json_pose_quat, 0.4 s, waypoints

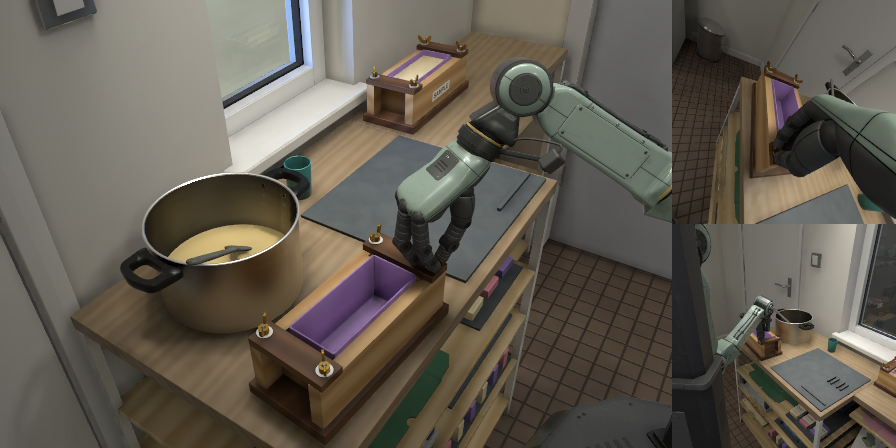R 482 -135 129, -1 0 -100, 99 12 -1, 2, tips 18 44 147, 30 61 148, 8 70 151, -13 50 70. Base. Camera 758 498 703, -17 -78 -60, -97 24 -4
{"arm": {"position": [0.482, -0.135, 0.129], "rotation": [0.003, -0.662, -0.749, 0.001], "gripper": 0.002, "thumb": [0.018, 0.044, 0.147], "index": [0.030, 0.061, 0.148], "middle": [0.008, 0.070, 0.151], "ring": [-0.013, 0.050, 0.070]}, "base": [0.000, 0.000, 0.000]}

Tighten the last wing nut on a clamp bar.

{"arm": {"position": [0.483, -0.138, 0.128], "rotation": [0.001, -0.840, -0.543, 0.002], "gripper": 0.000, "thumb": [0.022, 0.068, 0.138], "index": [0.028, 0.053, 0.145], "middle": [0.007, 0.052, 0.142], "ring": [-0.013, 0.052, 0.067]}, "base": [0.000, 0.000, -0.001]}
